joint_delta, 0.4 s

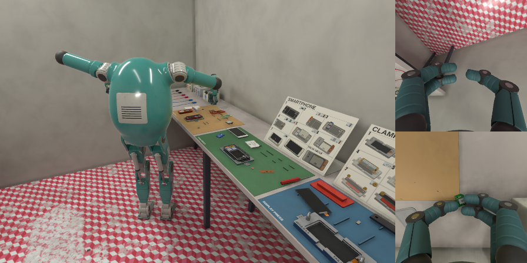R joints 51 58 -33 67 67 -89 -22, 522 -448 1, -1 0 -100, 85 53 -1, 6, tips 0 -13 130, 12 12 132, -12 7 130. L joints 38 109 -46 130 -100 44 141, 387 383 116, 37 -9 -92, -5 99 -12, 14, tips 0 16 129, 12 -15 131, -12 -15 131. Torso joints 472. Base. Camera -1415 -515 626, 90 10 -42, 10 -99 -2

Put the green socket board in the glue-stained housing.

R502510506514506488506494t500503498i500496498m500500500 L500500500500500500500499t500500500i500501500m500501500 B500500500
